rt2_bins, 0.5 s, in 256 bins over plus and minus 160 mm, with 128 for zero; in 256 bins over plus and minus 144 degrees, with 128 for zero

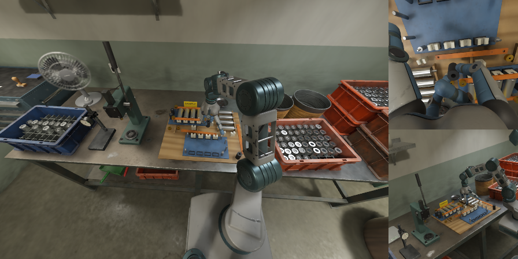R 583 124 946, 1 0 -100, 79 62 0, 84, tips 0 -126 135, 21 0 160, 0 -24 99, -21 0 160. Base. Head 4 50. Camera 16 170 1544, 64 5 -77, 8 -100 0

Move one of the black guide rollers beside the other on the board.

0 77 45 129 128 128 128 122 128 128 128 128 128 128 128 128 128 128 128 128 128 128 128 128 128
